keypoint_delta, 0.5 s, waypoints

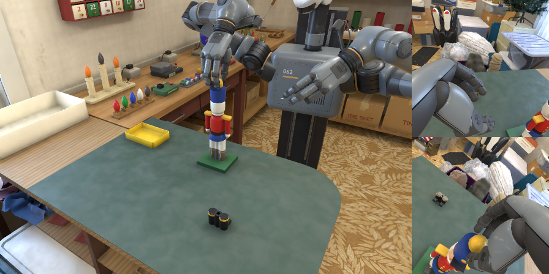R 35 307 843, 2 100 0, -53 1 -85, 34, tips 17 22 123, 26 72 125, 6 72 125, -13 40 65. L 226 300 725, -61 71 36, 52 1 85, 36, tips 17 -21 124, 26 -73 125, 6 -73 125, -13 -40 67. Camera 604, -1 51 86, 100 1 0

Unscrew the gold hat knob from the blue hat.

R499501499518499448477500549t500502500i499497499m500497499r500500501 L500500500503500503498500495t500500500i500500500m500500500r500500500
